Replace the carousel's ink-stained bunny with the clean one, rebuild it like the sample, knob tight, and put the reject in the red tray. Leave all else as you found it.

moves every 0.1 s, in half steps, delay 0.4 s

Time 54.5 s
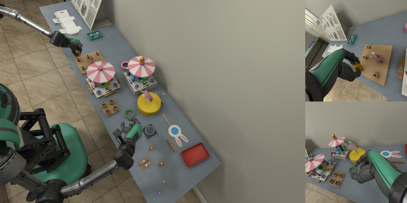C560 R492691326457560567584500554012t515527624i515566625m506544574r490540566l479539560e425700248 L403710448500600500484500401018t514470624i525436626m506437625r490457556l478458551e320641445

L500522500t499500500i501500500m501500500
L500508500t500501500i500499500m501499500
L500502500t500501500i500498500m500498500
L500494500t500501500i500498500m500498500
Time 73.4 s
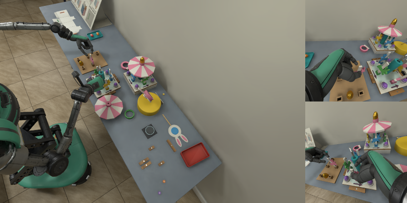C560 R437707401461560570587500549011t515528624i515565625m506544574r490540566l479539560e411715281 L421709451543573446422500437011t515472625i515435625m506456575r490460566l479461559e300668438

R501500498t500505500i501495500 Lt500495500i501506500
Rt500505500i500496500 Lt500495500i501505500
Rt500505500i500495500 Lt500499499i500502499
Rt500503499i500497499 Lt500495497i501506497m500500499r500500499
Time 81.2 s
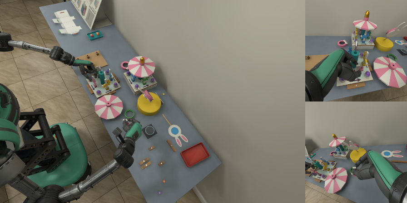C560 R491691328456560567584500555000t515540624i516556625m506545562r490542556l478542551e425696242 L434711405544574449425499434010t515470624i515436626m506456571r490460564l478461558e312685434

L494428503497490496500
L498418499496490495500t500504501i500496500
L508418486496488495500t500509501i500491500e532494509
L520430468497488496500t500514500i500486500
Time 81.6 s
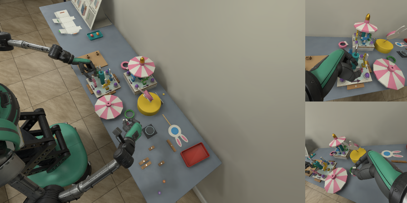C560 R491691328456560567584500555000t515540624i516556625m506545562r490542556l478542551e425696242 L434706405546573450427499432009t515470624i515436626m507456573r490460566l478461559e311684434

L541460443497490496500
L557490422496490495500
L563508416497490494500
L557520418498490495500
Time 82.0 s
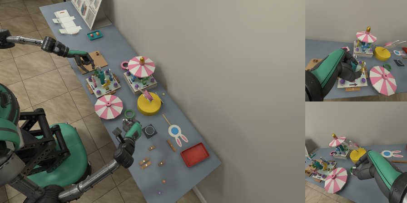C560 R491691328456560567584500555000t515540624i516556625m506545562r490542556l478542551e425696242 L434690405552570452433500426015t515474625i515432626m507456574r490460566l478461559e314682436

L544534429497488496500e563538453
L530550441497488496500e535534458
L516568454497490494500e506536460
L507582463497490494500e486538463
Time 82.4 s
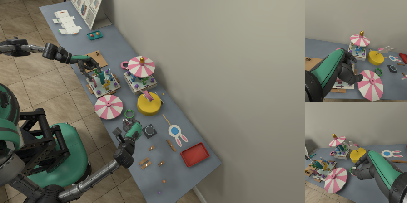C560 R491691328456560567584500555000t515540624i516556625m506545562r490542556l478542551e425696242 L445685390558567455439500421031t515485624i515422626m506457574r490460566l478461559e334692429

L500586470497490496500e478536465
L497578477497492496500e476530469
L497558485497494496500e480520478
L498534492499496497500e489512487
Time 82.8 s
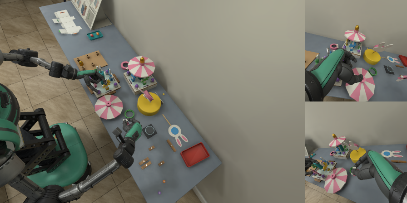C560 R491691328456560567584500555000t515540624i516556625m506545562r490542556l478542551e425696242 L453696377564564458446500416031t515485624i515421626m506457574r490460566l478461559e343700420

L499514497e497504494
hold
hold
hold
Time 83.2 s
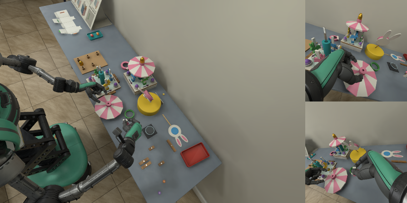C560 R491691328456560567584500555000t515540624i516556625m506545562r490542556l478542551e425696242 L453712372569562461451500413031t515485624i515421626m506457574r490460566l478461559e339707413

L509508496
L519518490t500499500i500501500
L528524483t500493499i500507499l501500500
L530526483t500497500i500503500
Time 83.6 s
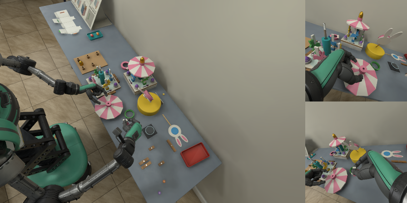C560 R491691328456560567584500555000t515540624i516556625m506545562r490542556l478542551e425696242 L453714372569561462452500412031t515485624i515421626m506457574r490460566l478461559e338707412

L524520486t500494500i500506500
L516514493t500490500i500510500
L506506497t500497500i500505499
L501502498t501490498i502511497m500500498r500499498l500500498
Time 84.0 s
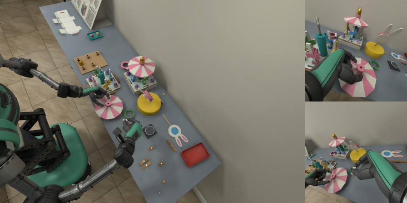C560 R491691328456560567584500555000t515540624i516556625m506545562r490542556l478542551e425696242 L457719369569561462452500412025t515481624i515425625m506457574r490460566l479461559e341708410

Lt501484496i502517495m500500497r500500497
Lt501481495i502518495m500500497r500500497l501500497
Lt501481495i502518495m500500497r500500497
Lt502480494i503519494m500500497r500500497l501500498
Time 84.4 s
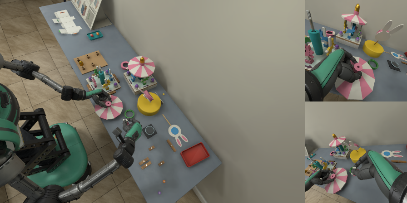C560 R491691328456560567584500555000t515540624i516556625m506545562r490542556l478542551e425696242 L460721367569561462452500412016t515475624i515433625m506457574r490460565l479461559e343709407

Lm500500497r500500497l500500498
Lm500500497r500500497l500500498
L500498500
L500488500m500500497r500499497l500499498
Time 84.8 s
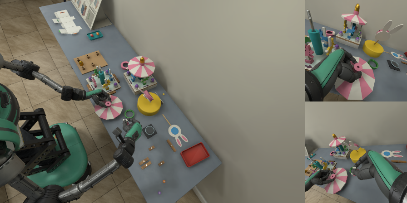C560 R491691328456560567584500555000t515540624i516556625m506545562r490542556l478542551e425696242 L460721367569561462452500412014t515474624i515434625m507456569r490460561l479461556e343709407

L500472500e510494508
L499450502e516488511
L500430504m500499498r499499499l500499499e522486510
L499416511e524482514
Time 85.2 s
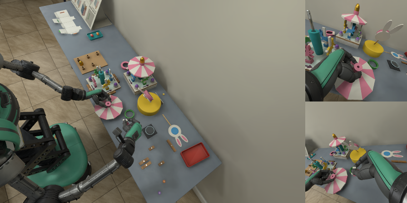C560 R491691328456560567584500555000t515540624i516556625m506545562r490542556l478542551e425696242 L460721367569561462452500412013t515473624i515434625m507456566r491460559l479461554e343709407

L494414519e522480519
L489412533r500499499l500499499e516476525
L485412544e511474529
L482416552e507472533
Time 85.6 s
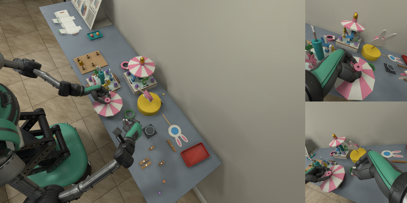C560 R491691328456560567584500555000t515540624i516556625m506545562r490542556l478542551e425696242 L460709368569561462452500412014t515473624i515434625m507456564r490459557l479459552e347707408

L481424556e499472534
L479438562e488474534
L476454567e476476535
L473472572e462480536
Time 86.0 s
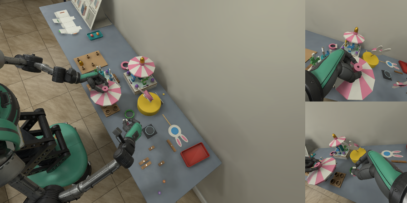C560 R491691328456560567584500555000t515540624i516556625m506545562r490542556l478542551e425696242 L458690376569561462452500412014t515473624i515434625m507455563r490458556l478458551e350702414

L473486577500498500500e449484534
L471496580
L472500578
L476504567
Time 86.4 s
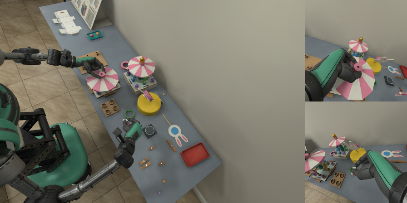C560 R491691328456560567584500555000t515540624i516556625m506545562r490542556l478542551e425696242 L452677392569561462451500413014t515473624i515434625m507455563r490458556l478458551e345696423

L482508552
L489510533
Rt502510497i502488496 L493508517
L496504507
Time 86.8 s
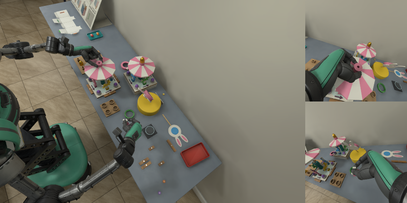C560 R491691328456560567584500555000t515540624i516556625m506545562r490542556l478542551e425696242 L447677406569561462452500412014t515473624i515434625m507455563r490458556l478458551e335694428

hold
hold
hold
L500502500502500501500
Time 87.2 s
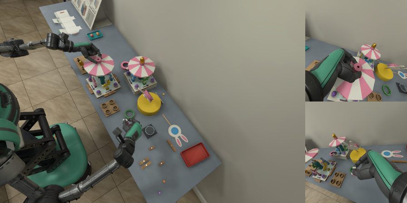C560 R491691328456560567584500555000t515539624i517555625m506545562r490542556l478542551e425696242 L445679413569561462452500412014t515473624i515434625m507455563r490458556l478458551e328692430

L500506500
L500510500
L500512500
L500510500
L500508500
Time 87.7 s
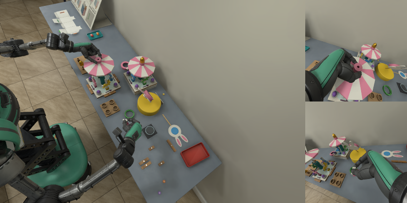C560 R491691328456560567584500555000t516539624i517555625m506545562r490542556l478542551e425696242 L445680413569562463452501412014t515473624i515434625m507455563r490458556l478458551e328692430

L500506500
hold
hold
L498500499
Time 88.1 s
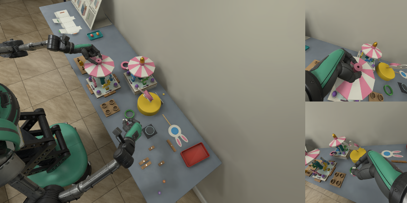C560 R491691328456560567584500555000t516539624i517555625m506545562r490542556l478542551e425696242 L445682413569562463452501412014t515473624i515434625m507455563r490458556l478458551e327693430

hold
L500502500
L500508500
L500522500
L498534499e481504496
L498542499
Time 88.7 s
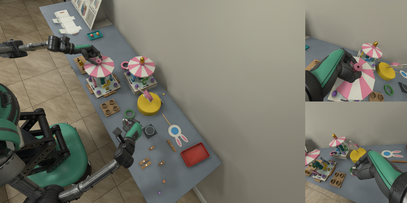C560 R491691328456560567584500555000t516539624i517555625m506545562r490542556l478542551e425696242 L445683413569562463452501412014t515473624i515434625m507455563r490458556l478458551e327693429

L498544499
L498538499
L500524500
L500514500t501490498i502510498
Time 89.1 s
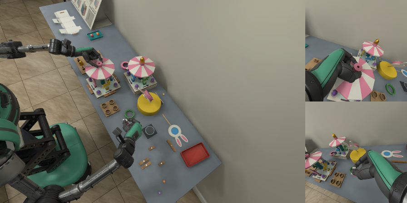C560 R491691328456560567584500555000t516539624i517555625m506545562r490542556l478542551e425696242 L445688413569562463452501412014t515473624i515434625m507455563r490458556l478458551e325694429

Lt499500500i500501500
Lt500501500i500499500
Lt500501500i500499500
Lt500502500i500498500
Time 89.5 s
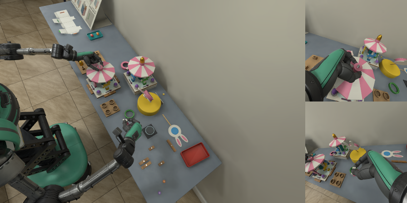C560 R491691328456560567584500555000t516539624i517555625m506545562r490542556l478542551e425696242 L445696413569562463452501412014t515473624i515433625m507455563r490458556l478458551e321696427

Lt500503500i500498500
Lt501508500i500492500m500501504r500500503l501502502
Li500493500m500500506r500501503l500501502
Lt500505500m500500506r500502507l501502506
Lm500500506r500500504l500500504
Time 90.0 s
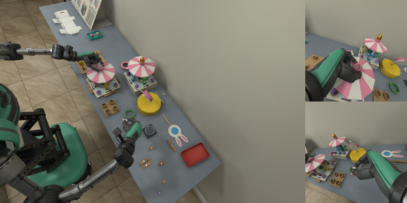C560 R491691328456560567584500555000t516539624i517555625m506545562r490542556l478542551e425696242 L445696413569562463452501412019t515477624i515430625m507455563r490458556l478458551e321696427

Lm499501505r500500504l500501502
Lr500500502l500500502
Lm500500502r500500502
Lr500500502
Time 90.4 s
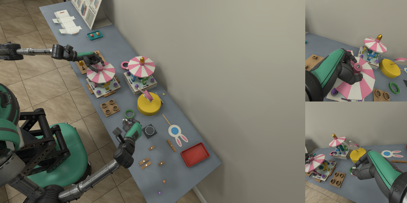C560 R491691328456560567584500555000t516539624i517555625m506545562r490542556l478542551e425696242 L445696413569562463452501412029t515483624i515423625m507456569r490459561l479460555e321696427

Ll500500501
Ll500500501
Lr500501501
L496496500
L489488503l501501501
L480474512
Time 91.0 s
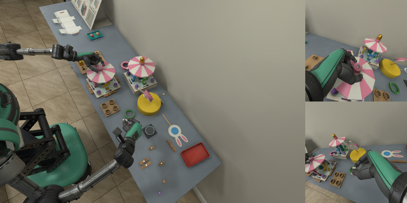C560 R491691328456560567584500555000t516539624i517555625m506545562r490542556l478542551e425696242 L445696413569562463452501412029t515484624i515423625m506456574r490459565l478460558e321696427

L470460517
L467458518
L474468513
L487480507
L496492503
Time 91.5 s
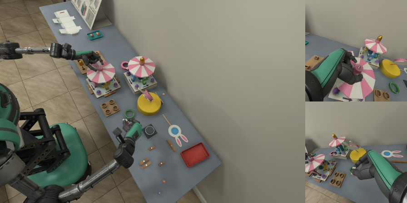C560 R491691328456560567584500555000t516539624i517555625m506545562r490542556l478542551e425696242 L442692415569562463452501412029t515484624i515423625m506456574r490460566l479461560e318693429

hold
hold
hold
Lt500501501i500498501m500500501
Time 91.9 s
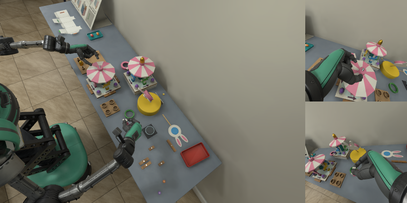C560 R491691328456560567584500555000t516539624i517555625m506545562r490542556l478542551e425696242 L437686417569562463452501412029t515484624i515423625m506456574r490460566l479461560e315690431

Lt500507502i502491502m499499512
Lt500517501i504484501m498486535
Lt500523499i505478499m499463546
Lt500521497i506481497m501443535
Li505489497m502454515
Lm501472502
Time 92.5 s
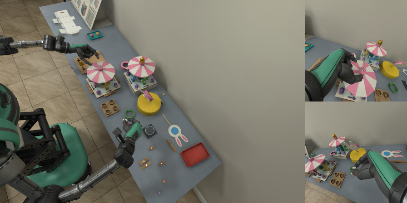C560 R491691328456560567584500555000t516539624i517555625m506545562r490542556l478542551e425696242 L437686417569562463452501412033t515486625i515419626m506457578r490460566l479461560e315690431

hold
hold
Lm500499500
hold
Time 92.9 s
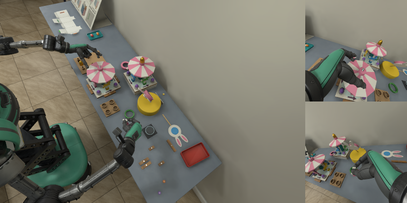C560 R491691328456560567584500555000t516539624i517555625m506545562r490542556l478542551e425696242 L437686417569562463452501412096t515511623i523398626m506400626r490460566l479461560e315690431

hold
L488500509503500504500t500491502i501501500m500504500e488484509
L474502522504498509500t500485502i501507500m500510500e476472514
L454504541505494516500t500484501i500508499m500512500e462460518
L439508555508492523500t500489500m500512500e450444520
L429512566509490528500t500491500i500507499m500512500
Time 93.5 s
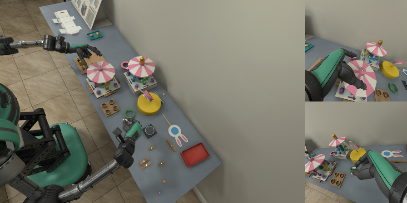C560 R491691328456560567584500555000t516539624i517555625m506545562r490542556l478542551e425696242 L437686417569562463452501412096t515512623i523399626m506393625r490460566l479461560e315690431

L425512568510490531500t500488500i500511500m500512500
L427516565510490531500t500488500i500512500m500512500
L433518559510490531500t500497500i500507500m500507500
L443524553510490531500t500496499i500502500m500503499r500500499l500500499
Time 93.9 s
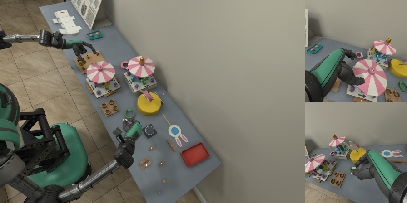C560 R491691328456560567584500555000t516539624i517555625m506545562r490542556l478542551e425696242 L428688425563571468455499410073t515495625i523408625m506406625r490460566l479461560e307681435

L453532543510490531500t500501500i500502500m500502500r500499500l500499500
L466542532512490532500i500501500m500501500l500500501
L477550521512490532500t501493499i500505499m500505499r500500499l500500499
L490560510510492531500t500498500i500502500m500502500r500501500l500501500
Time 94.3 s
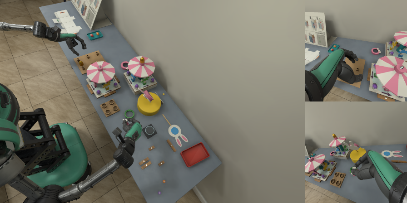C560 R491691328456560567584500555000t516539624i517555625m506545562r490542556l478542551e425696242 L412692440547586479463497407048t515484625i523420625m506421625r490460566l479461560e296665437

L499564502510492531500t500495499i500502500m500502500
L504564497511490529500t500502501r500500501l500500501
L505560496510492526500t500502500
L505546496507494520500
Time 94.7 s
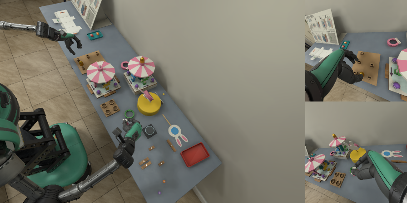C560 R491691328456560567584500555000t516539624i517555625m506545562r490542556l478542551e425696242 L403701448527596489471497404045t515483624i523423625m506423625r490459566l479461560e298667438

L502528497504496514500
L501514498
L500504500502500501500
hold
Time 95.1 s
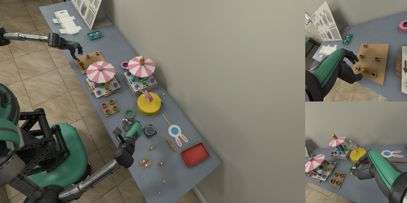C560 R491691328456560567584500555000t516539624i517555625m506545562r490542556l478542551e425696242 L403715448506600497478499403041t515481625i523424625m506425625r490460566l478461560e310680436

hold
L501512503t500499500
L501528503t500493500i500503500m500503500r500500499l500500499
L501542503t500498500i500502500m500502500
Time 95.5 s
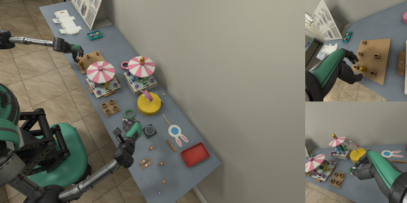C560 R491691328456560567584500555000t516539624i517555625m506545562r490542556l478542551e425696242 L403719448500600500479500402042t515482624i523424625m506425625r490460566l478461560e313683435

L501546503t500496500i500502500
L500540500t501490498i500505499m500505499r500499498l501499498
L500528500t500496500i500504500m500504500r500500501l501500501
L498514499t500494501i500508501m500509501r500500501
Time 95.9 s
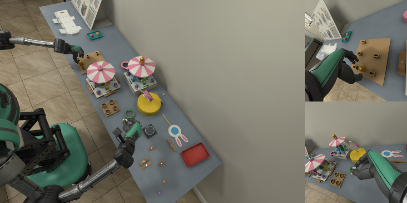C560 R491691328456560567584500555000t516539624i517555625m506545562r490542556l478542551e425696242 L403723449500600500479500402037t515479624i523426625m506427625r490460566l478461559e313684434

L498504499t499495501i500510501m500509501l500500501
Lt500493498i500503499m500503499r500500499l500500499
Lt501483495i499506498m500505497r500500497l500500497
Lt503477491i499508496m500508495
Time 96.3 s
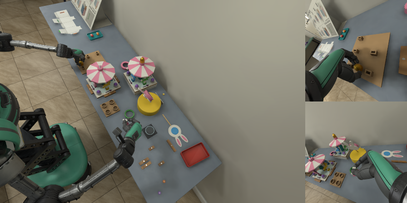C560 R491691328456560567584500555000t516539624i517555625m506545562r490542556l478542551e425696242 L403731449500600500479500402027t516472623i523430625m506430624r490460565l479461558e313686433

Lt502480493i499510497r500500497l501500497
Lt502480493i498512496m500511496r500500497
Ll501499498
L500496500r500500497l500500498
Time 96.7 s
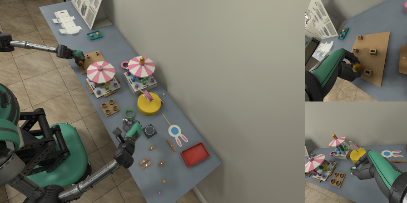C560 R491691328456560567584500555000t516539624i517555625m506545562r490542556l478542551e425696242 L403731449500600500479500402020t515470624i524434625m506435625r490460565l479461558e312686433

L500486500500498500500l500500498
L500470500500496500500i499512497r500500497l500500498e507490508
L502446501500494500500
L501424503500492500500
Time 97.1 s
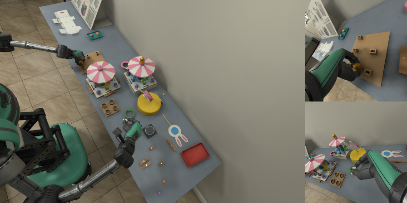C560 R491691328456560567584500555000t516539624i517555625m506545562r490542556l478542551e425696242 L403731449500600500479500402019t516468624i523434625m506435625r491460561l479461555e312686433

L500408500500492500500r499499499l500499499
L501400498499492502500
L511404492499492502500
L522416485500492500500r500499499l500499499e554470519
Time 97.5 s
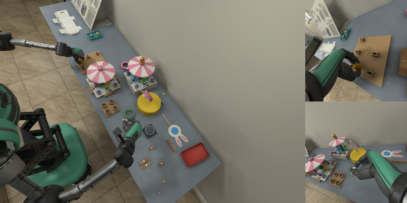C560 R491691328456560567584500555000t516539624i517555625m506545562r490542556l478542551e425696242 L403725449500600500482500402019t516468624i524434625m506435625r491460558l479460553e314684435

L533434473500492500500e550428533
L539448467500494500500e551402535
L549458457500492500500r500498499e563400526
L564466446500492500500e583406512
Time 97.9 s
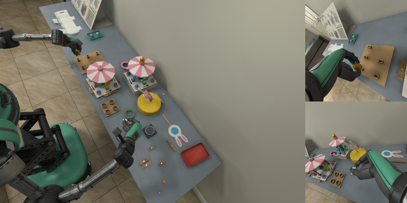C560 R491691328456560567584500555000t516539624i517555625m506545562r490542556l478542551e425696242 L404704448500600500488500401019t516468624i524434625m506435625r490459557l479459552e321682437

L575468439500492500500e594414495
L577468435500492500500e598424481
L575470434500492500500e594434470
L574474436500492500500e590446461
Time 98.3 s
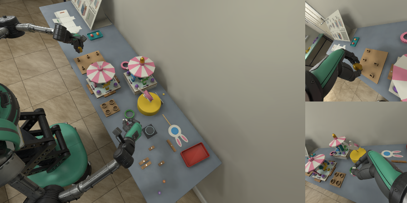C560 R491691328456560567584500555000t516539624i517555625m506545562r490542556l478542551e425696242 L412693441500600500494500400019t516468624i524434625m506435625r490458556l478459551e333664443

L567478441501494498500e575452459
L558488450501496498500e562454459
L545496461e548460463
L535502469e535470469
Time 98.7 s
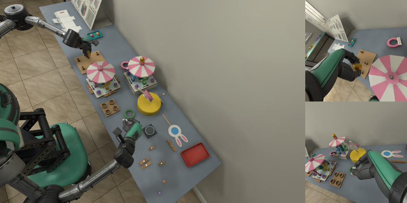C560 R491691328456560567584500555000t516539624i517555625m506545562r490542556l478542551e425696242 L429686427499600500501500400019t516468624i524434625m506435625r490457556l478459551e354647439

L523504479498500499500e523482479
L516502488e511488488
L508502493e507490492
hold
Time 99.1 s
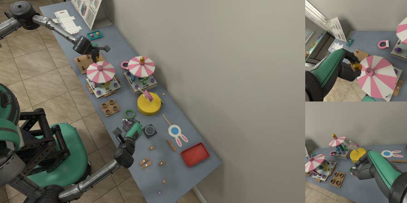C560 R491691328456560567584500555000t516539624i517555625m506545562r490542556l478542551e425696242 L443684415500600500504500400019t516468624i524434625m506435625r490457556l478459551e370636429

hold
hold
L498502499
L498506499e501496498
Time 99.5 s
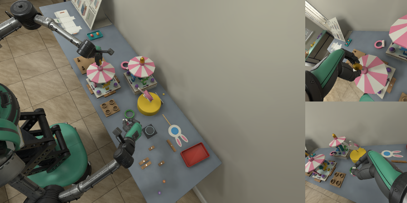C560 R491691328456560567584500555000t516539624i517555625m506545562r490542556l478542551e425696242 L446684412500600500505500400019t516468624i524434625m506435625r490457556l478459551e372634427

L498510499e498492499
L498510499e498492499
L499510497e501496498
L501508498e498494499
L500510500e501496498
